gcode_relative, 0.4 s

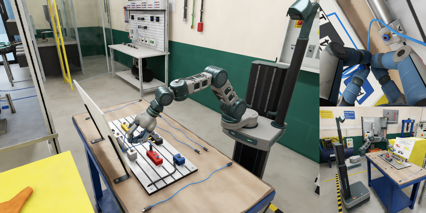R 789 -214 138, 48 -30 -82, 6 95 -31, 5, tips 0 -15 154, 7 0 152, 0 9 153, -20 0 157. Base. Camera 1248 473 706, -61 -66 -43, -73 68 -1

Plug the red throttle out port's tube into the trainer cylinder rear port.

G91 G1 X0.9 Y1.3 Z-9.3 A-4.4 B3.3 C1.8 S0.0
M100 (thumb) 0.0 -7.2 6.5
M100 (index) 7.5 0.0 11.7
M100 (middle) 0.0 7.3 10.8
M100 (ring) -8.0 0.0 12.0
